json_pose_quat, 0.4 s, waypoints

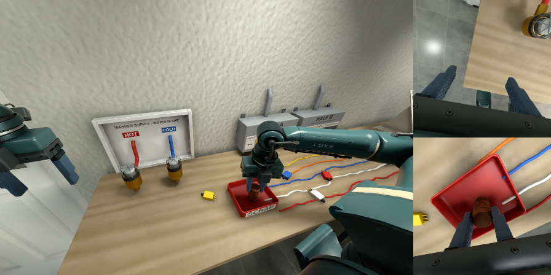R 307 -325 66, 0 -1 -100, -50 -87 0, 32. L 448 180 213, 0 -2 -100, -16 -99 2, 85. Base. Head -27 32. Camera 109 -41 458, 76 -38 -53, -45 -89 0
{"right": {"position": [0.307, -0.325, 0.066], "rotation": [0.003, 0.966, -0.259, 0.003], "gripper": 0.032}, "left": {"position": [0.448, 0.180, 0.213], "rotation": [0.008, 0.997, -0.079, -0.001], "gripper": 0.085}, "base": [0.000, 0.000, 0.000], "head": [-0.470, 0.559]}

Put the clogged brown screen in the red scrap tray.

{"right": {"gripper": 0.058}, "left": {"position": [0.448, 0.179, 0.213], "rotation": [0.007, 0.997, -0.071, 0.000]}, "head": [-0.468, 0.559]}
